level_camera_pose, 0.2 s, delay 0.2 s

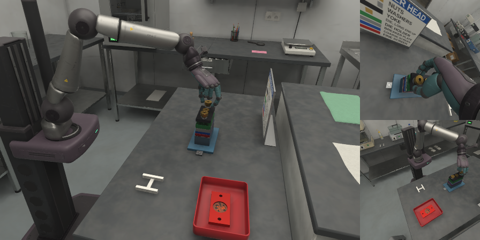R 117 421 903, 0 100 0, 79 0 -62, 36, tips 15 21 125, 24 72 126, 7 72 126, -10 40 63, -21 40 56. Base. Camera 573, 1 49 87, 100 -1 0
R529605476500600500579500438036t500500500i500500500m500500500r500500500l500500500 B500500500

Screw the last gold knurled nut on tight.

R533605475500600500597500474042t500497500i500503500m500503499r500499503l500500502
